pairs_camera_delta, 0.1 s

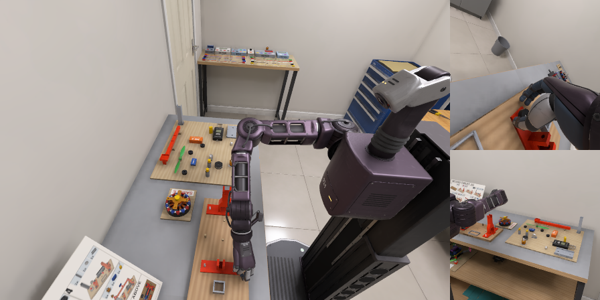R 54 376 666, -20 77 61, 31 64 -70, 30, tips 12 17 105, 20 59 105, 5 60 105, -8 33 55, -18 32 50. Base. Camera 1614, 4 -75 -66

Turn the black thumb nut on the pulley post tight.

position x=+0 y=-12 z=+14 rotation rx=+0.0 ry=+0.1 rz=+0.0 grip=-4 thumb thumb_x=+2 thumb_y=+4 thumb_z=-1 index index_x=-1 index_y=+0 index_z=+0 middle middle_x=+0 middle_y=+0 middle_z=+0 ring ring_x=+0 ring_y=+0 ring_z=+0 little little_x=+0 little_y=+0 little_z=+0 | base forward=+0 left=+0 turn_left=+0.0
